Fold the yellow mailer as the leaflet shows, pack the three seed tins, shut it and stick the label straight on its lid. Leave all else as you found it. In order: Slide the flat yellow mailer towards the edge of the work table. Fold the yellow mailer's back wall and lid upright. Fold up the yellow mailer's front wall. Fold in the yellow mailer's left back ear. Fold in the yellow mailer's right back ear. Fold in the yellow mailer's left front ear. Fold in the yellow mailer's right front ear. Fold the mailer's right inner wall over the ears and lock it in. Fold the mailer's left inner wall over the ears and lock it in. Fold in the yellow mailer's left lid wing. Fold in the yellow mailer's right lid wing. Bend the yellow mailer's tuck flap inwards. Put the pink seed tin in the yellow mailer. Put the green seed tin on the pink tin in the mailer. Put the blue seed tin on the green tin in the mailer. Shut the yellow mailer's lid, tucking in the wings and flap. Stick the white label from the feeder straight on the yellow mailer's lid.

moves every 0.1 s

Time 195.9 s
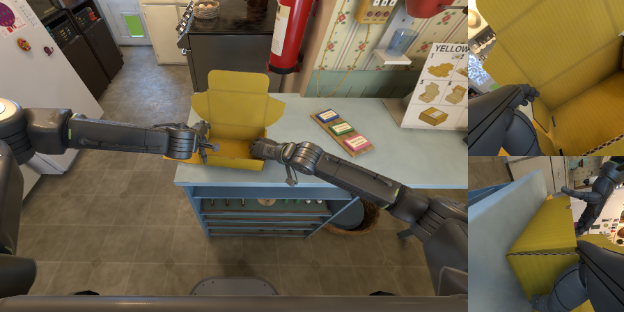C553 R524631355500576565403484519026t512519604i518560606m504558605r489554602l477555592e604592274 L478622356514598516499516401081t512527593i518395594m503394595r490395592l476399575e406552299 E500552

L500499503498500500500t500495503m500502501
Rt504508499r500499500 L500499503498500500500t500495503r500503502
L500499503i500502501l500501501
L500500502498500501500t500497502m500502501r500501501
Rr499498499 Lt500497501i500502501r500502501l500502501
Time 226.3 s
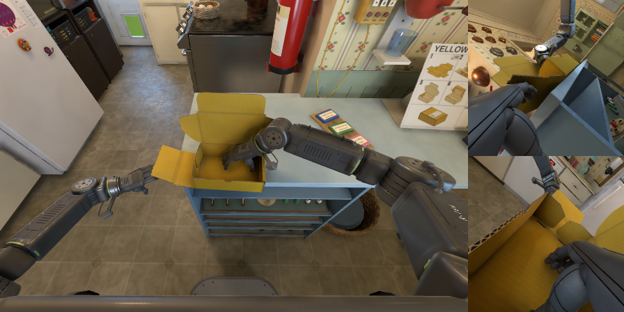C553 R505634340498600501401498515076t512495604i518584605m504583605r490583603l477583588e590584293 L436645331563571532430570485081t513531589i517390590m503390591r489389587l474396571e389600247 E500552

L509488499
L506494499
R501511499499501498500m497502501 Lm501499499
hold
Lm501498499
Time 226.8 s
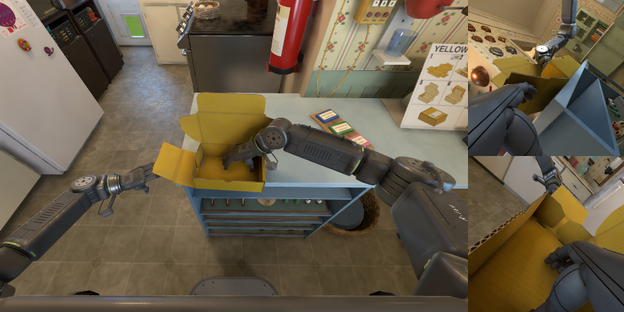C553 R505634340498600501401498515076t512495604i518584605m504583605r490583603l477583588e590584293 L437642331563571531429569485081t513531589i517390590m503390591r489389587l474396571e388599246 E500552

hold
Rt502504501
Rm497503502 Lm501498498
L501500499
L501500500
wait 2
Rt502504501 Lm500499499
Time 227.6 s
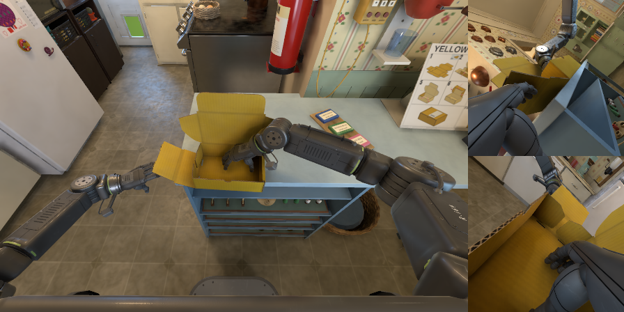C553 R505634340498600501401498515075t512495604i518584605m504583605r490583603l477583588e590584293 L437642332563571531429569485081t513531589i517390590m504389590r489389587l474396571e388599246 E500552

Rm496503501
hold
Rt503505501m496504501 Lm500499500
L505497499500500501500t500497503i500501501m499500501r500504503l501502502
L512489498498499503500t500493505i500505503m499503501
L519478498495501507500t500485509i500509505m500505502r500506505l501503503
L524465499491504511500t501474513i500515508m500508504l500501501
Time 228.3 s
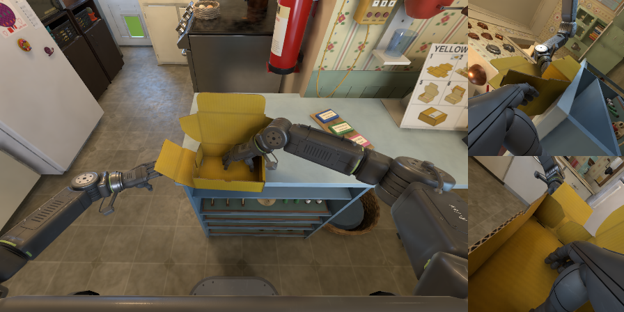C553 R505634340498600501401498515075t512495604i518584605m504583605r490583603l477583588e590584293 L441639331560575529427566483081t513521596i517397594m503394593r489394592l476400576e386598246 E500552

L526457502489507515500t501478510
L527454504488510517500t501474508i500513505m500507503r500502502l500499500
Rt503505502 L528456507490512516500t501485503i500507503m500504502r500504503l500501501
L530460509494513514500t501480502i500510504m500506503r500505503l500503503
L532466509498513512500t500492500i500505503r500505504l500504504
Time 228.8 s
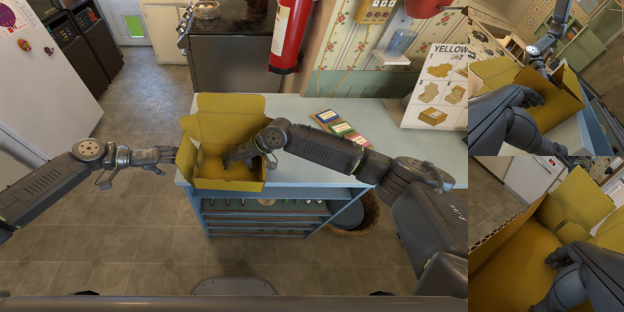C553 R505634340498600501401498515075t513496605i518584605m504583605r490583603l477583588e590584293 L451623333546588511413547488065t514487607i517414602m503406599r489400596l476403578e382586256 E500552

Rt502503501m497502501 L535471509501513510500t501485498i500510503m500506503r500506504l500505504e518499545
Rt501507502i499496501m499498501 L535478507502512507500t499490498i500512504m500511506r500509505l500509507
Rt500514502i499492501m500496500 L534485505503511504500t500481496i500517504m500514506r500509504l500509506
Rt501519502i499490501m500495500 L532492503503508501500t498526500i501495501m500506504r500509502l500508505
Rt500518502i500493501m499495501 L530497500503504499500r500506500
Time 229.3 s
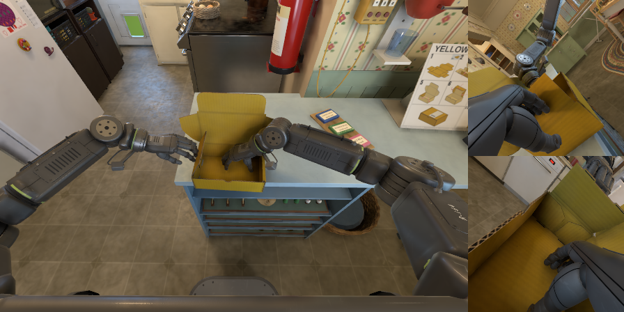C553 R505634340499600501401499515072t513496605i518581606m504582604r490583603l477583588e590584293 L463615335541591508409541502050t513486607i517426607m503420605r490416603l476414587e387586268 E500552

Rt500516502i500494501m499496501 L529501499503501497500t499525499i500493498m500501500r500507499l500504502
Rt500513502i500495501m499497501 L529506498502500496500i500495498m500502500r500505500l500504502
Rt500510501i500496500m499497501 L527510498501500495500i500500499m500504500l500499500
Rt500509501m499498501 L523514498500500496500t500501500i500499500m500501500r500501500l501502501
Ri500497500 L517515499500500499500t500489501i500507501m500504500r500504500l501506503
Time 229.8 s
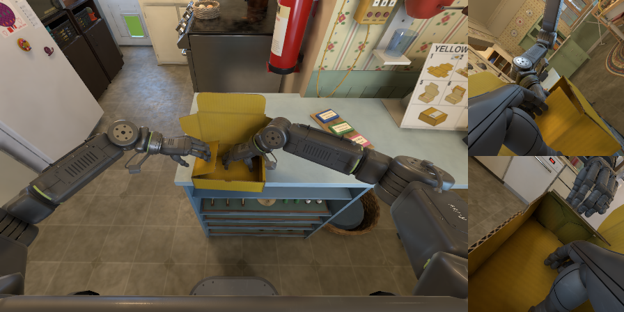C553 R505634340499600501401499515072t512496605i518580606m504583604r490583603l477583588e589584293 L473617334546589509411545503066t512501605i517422605m503421605r490422602l477418589e391590270 E500552

Rt500507501i500498501 L511513499500500503500t501472499i500515500m500508500
Rt500506501i500500501m499499501 L506511500500499507500t502469497i500517499m500509499r500505500l500507502
Rt500504500 L502509500500499509500t503466491i500520497m500510498r500505500l500506501
R502511498t500503501i500501500m499500501 L503509500500500512500t502475494i500511498m500505499
Rt500503500 L505510499501500514500t502475492i500513497m500511499r500506500l500505500
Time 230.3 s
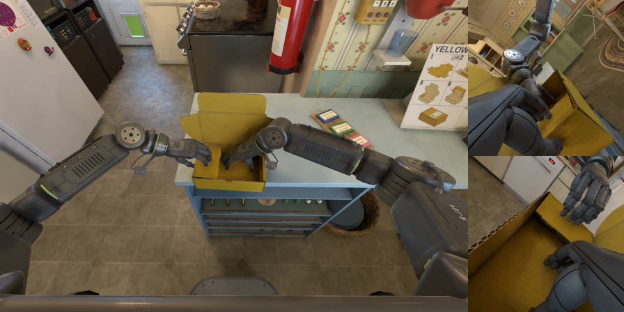C553 R505634340499600501401498515072t512496605i517580607m504582605r490583603l477583588e590584293 L474621335536593509407536503032t512481604i517440604m503434604r490429602l477428592e393590272 E500552

Rt500502500i500502499 L507510499501500516500t502484495i500507499m500507500r500510500l500510500
Rt500505500i500501499m499500500 L509510499501500518500t501490498i500503500m500504501r500510500l500510500
Rt501505501 L509511499500500517500t501496499i500500501m500498500r500502500l500501500
Rt501504501i500501500 L508513500500500515500t500500501i500498500m500496500r500493500l500494500
Rt501503501i500501500 L506512500500500511500t501500501i500497500m500496500r500491500l500491500
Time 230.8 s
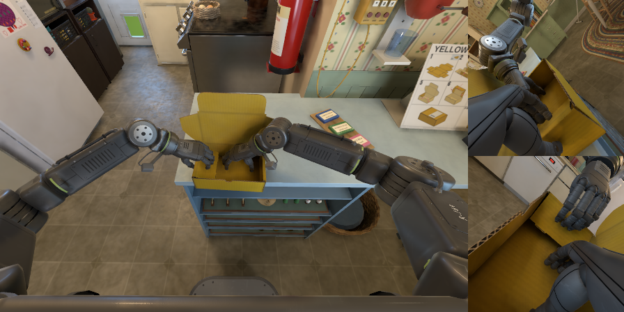C553 R505634340499600501401499516073t512496604i517581606m504583604r490583603l477583588e590584293 L475624335516598510401516503033t511485604i517442604m503437604r490433602l477432592e394587277 E500552

Ri500501500m499500501 L504509500t501499500i500497500m500496500r500493500l500493500
Rt501501500i500501500 Lt501498500i500497500m500496500r500495500l500495500
Lt501498500i500497500m500496500r500496500l501499500
Rm499500501 Lt501503500i500492501m500495501r500496500l500498500
Lt501504500i500491501m500497501r500498500
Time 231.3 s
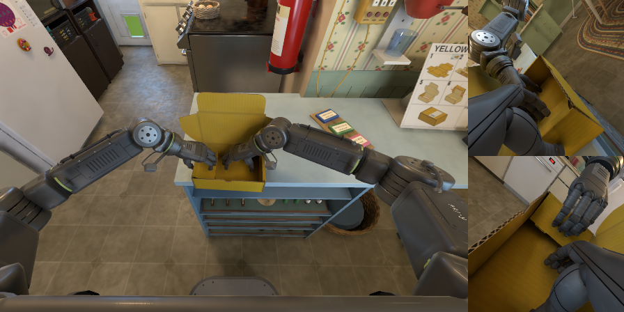C553 R505634340499600501401499515073t512496604i517581606m504583604r490583603l477583588e589584293 L475625335512599510401512503044t512489604i517433605m503430605r490425602l477425592e395587278 E500552

Ri500502500 Lt501504500i501491501m500499501r500501500l499500500
Lr500503500l499502500
Lt500501500i501497500r500504500l499501500
L500504500504500501500i500502500l500501500e505500506
L501509502510501502500i499500500r500500499
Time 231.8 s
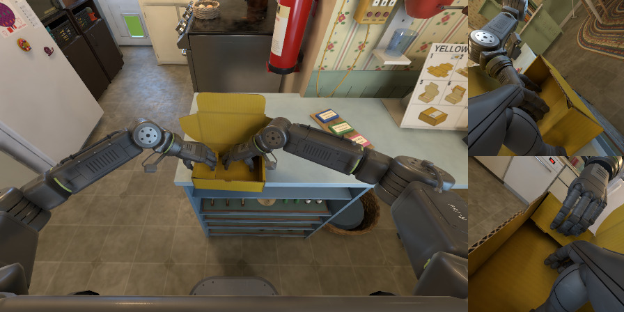C553 R505634340499600501401499515073t512496604i517581606m504583604r490583603l477583588e589584293 L475625335512599512401512503051t513492604i518428605m503429605r490429602l477427592e395587278 E500552

L500513504517500502500i499501500r500503500l500504500
L499515506521499502500t500492500i500504500m500502500r500505500l500505500
L497513506522498502500i500504500l500504500
L496511506523498503500t500492499i500504500m500503499r500503500l500503500
L496508506523499504500t500494499i500505500m500504499r500503500l500503500
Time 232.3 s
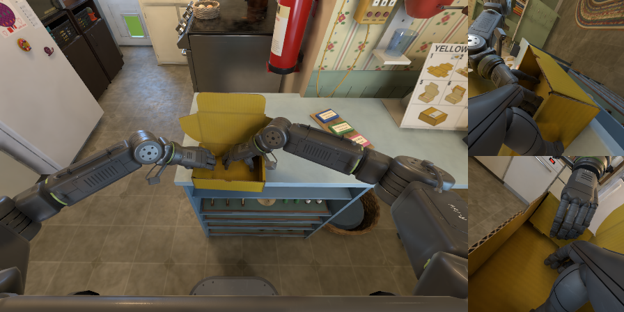C553 R505634340499600501401499515073t512496604i517581606m504583604r490583603l477583588e589584293 L474629338509592538400508505041t513484604i518429605m503432605r490434602l477433592e392588274 E500552

L496506506523499505500i500506500m500504500r500503500l500503500
L496504506523499506500t500496500i500506500m500504500r500503500l500503500
L497503506522499508500i500506500m500503500r500503500l500503500
L497502505517501505500t500497500i499506500m500503500r500503500l500503500
L496502504511501499500t500497500m500503500r500503500l500503500
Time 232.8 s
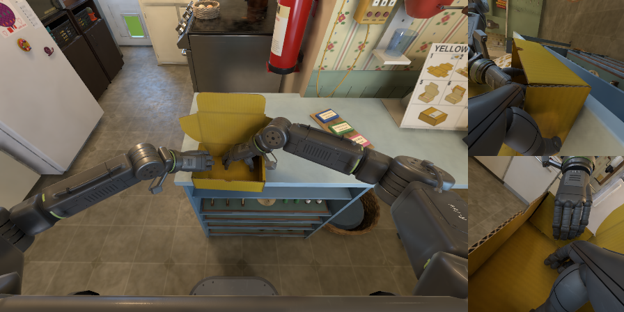C553 R505634340499600501401499515073t512496604i517581606m504583604r490583603l477583588e589584293 L473630341503579562400499506031t513479604i518434606m503436605r490439602l477437592e390590269 E500552

L496504503505502496500t500496499i499506499m500504500r500503500l500503500
L497506502t500495499i500507499m500504500r500503500l500503500
L499508501t501494498i500508499m500504499r500503500l500503500
L499509500500500499500t501494498i500508499m500505499
L499510500t501494499i500508499l500502500
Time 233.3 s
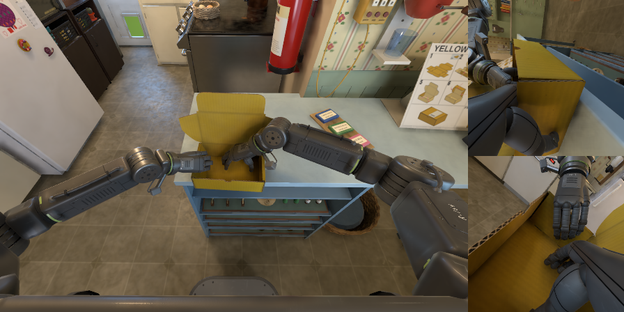C553 R505634340499600501401499515073t512496604i517582606m504583604r490583603l477583588e589584293 L472631342507576564400504507022t513473602i517437605m503439605r490442602l477441592e389590268 E500552

L499510500t500494499i500509499m500505500r500502499
L499510500t501493499
Lt501492497i500510498
Lt502490497m501505499
Lt502489496i500510498
Lt502488496i500511498m501506498
Lt502487495
L499510500t502486495i501512498
L499511500
L499512500t503484495i501513498m500507499r500502500
Lt503483494i500514498
L498513500t503482493i500515497m501508498r500503500
Lt503481492
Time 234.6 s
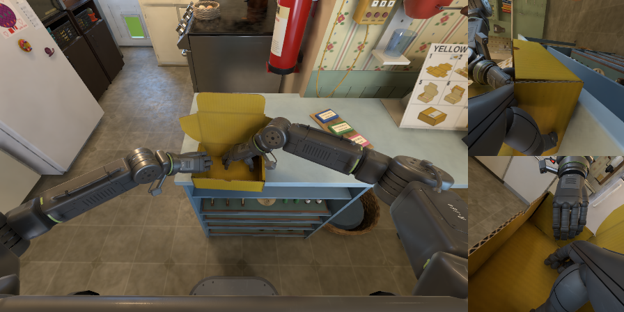C552 R505634340499600501401499516073t512496604i517582606m504583604r490583603l477583588e589584294 L472631342508576564400505507021t512472603i516438605m503440605r489443602l477442592e389590268 E500552

hold
Lt504479491i501516496r501504499
hold
Lt504477490i501517496m501509498
Lt504476489i501518496
hold
Lt505474487i500519495m501510497
L499509500
L498505500t505473486i500520495m501511497r500505499
L499501499t505472485i501521494
L499498499
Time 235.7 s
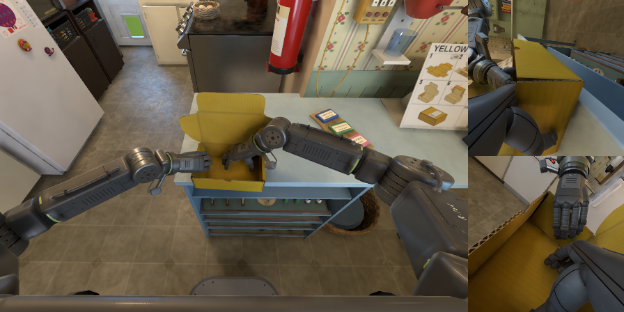C553 R505634340499600501401499515073t512496604i518582606m504583604r490583603l477583588e589584294 L472631342508576564400504507019t512471602i517438605m503440605r489443602l477442592e389590268 E500552

L499497499t505471484i500522494m500511497r501505499
L499497499t505468482i499525493m500514496r501505499l500502500
L500497499t504468481i499525492r501506498l500503500
Lt504468480m501513496l500504500
Lt504467480i501518493m501511497r500504499l500504500
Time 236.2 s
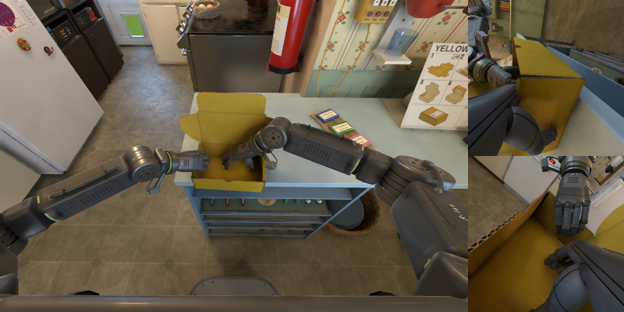C553 R505634339499600501401499515073t512496604i518581606m504583604r490583603l477583588e590584293 L471630342506577563400503506004t514467602i516451603m504450603r490449600l477446592e389589267 E500552

Lt504467479i501512496l500504500
Lm500508498l500503500
Lt503466478i500514495m500509497r500502500l500503500
hold
Lr500503499l501503499
hold
Lt502467479i499513495r500503499
Lt502468480i499512495m500508496l501502500
L502500499t500483493i500506498m500504499r500501500l500501500
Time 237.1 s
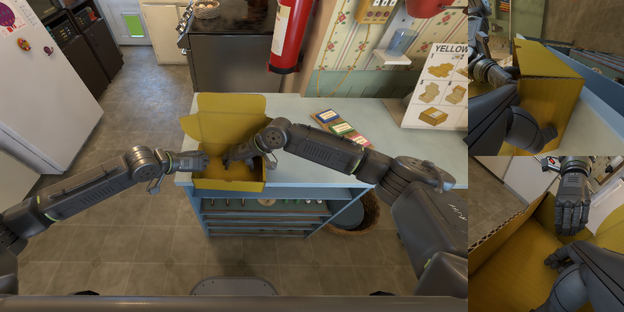C553 R505634339499600501401499515073t512495604i518581606m504583604r490583603l477583588e590584293 L471630341506577564400503507004t514467603i516451604m503450604r490449601l477449592e389589267 E500552

L502502500t501500500i501500500m501500500r500499500l500499500
L502505500t500501500i501499500m500499500
L502508500t500499499m500499500
L502510500
L501511500r500502500
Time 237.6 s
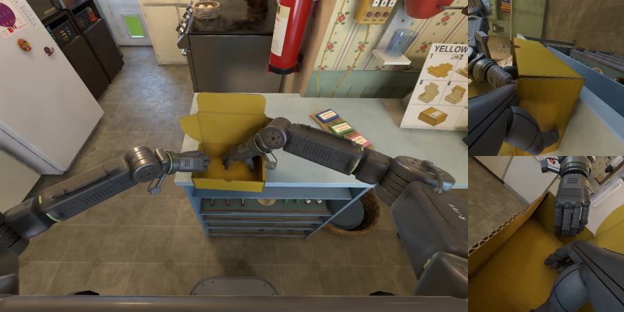C553 R505634340499600501401499516073t512496604i517581606m504583604r490583603l477583588e589584293 L472631342507577564400503507008t514470603i518450604m503449604r490448601l477448592e389590268 E500552

L501511500t498503501i500499501m500500501r500500501l500499500
Lt498504501i500501501m500503501r500503501l500502500
Lt499503501i500502501
Lt500498500i500501500m500501500
Lt501484495i500507497m500503498r500503500l500502500
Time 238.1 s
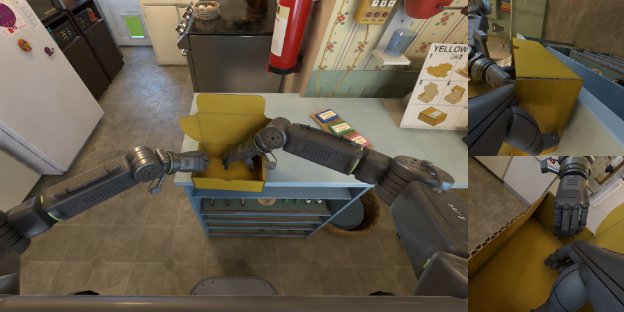C552 R505634340499600501401499516073t512496604i517582606m504583604r490583603l477583588e589584294 L472632342507577563400504507009t513472604i518451605m503451605r490451602l477450592e389590269 E500552

Lt503470487i499514494m500507496r500504500l500503500
Lt505463478i499518491m501511494r501506498l500503500
L501509500r501508497l500503499
L501510500t505465479m500510495l501503499
Lt505467481i500516493m499509496r500506497l500503499
L500511500t504470484i500514494m500508497r500505498
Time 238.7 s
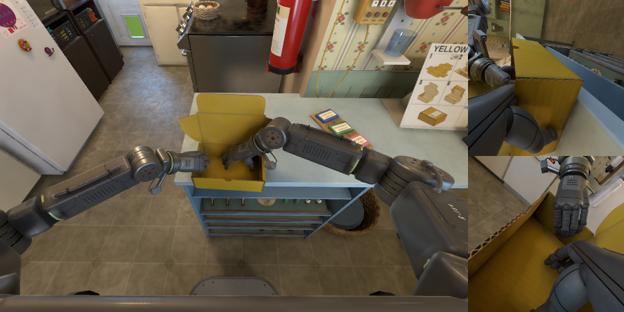C552 R505634340499600501401499516073t512496604i517582606m504583604r490583603l477583588e589584294 L472632342507578563400503507004t512469604i515454604m503453605r489452602l476452592e389590269 E500552

L500511500t504474487i501512495m501507497l500502499
Lt503478490i501509496m501505497r501504499
Lt501489497i499504499m500503499r500502499l500501500
Lt500499500i498500500m499500500r500500499l500500501
Lt500501500i499499500m499499500r500499500l500499500
Li499499500m500498500r500498500l500498500
Lt500501500i500498500m500498500r500498500
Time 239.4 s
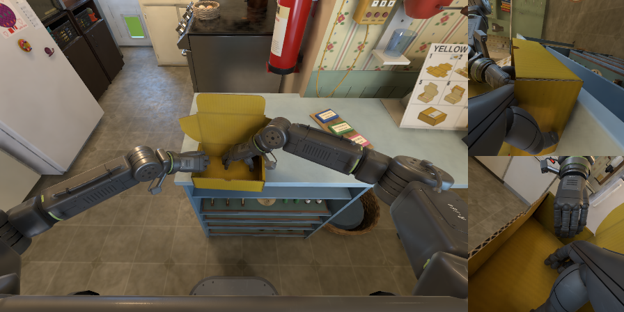C552 R505634340499600501401499516073t512496604i517582606m504583604r490583603l477583588e589584294 L472632342507578562400503507008t512472604i515452605m503451605r489450602l476450592e389590269 E500552

Li500498500m500498500r500498500l500498500
Lt501501500l500498500
Lt501500499i500501500l500499500
L500509500t501504499i500497500m500496500r500494500l500494500
L500505500t500502500i501498500m500498500r500497500l500496500
L500502500t500506500i501493500m500494500r500494500l500493500
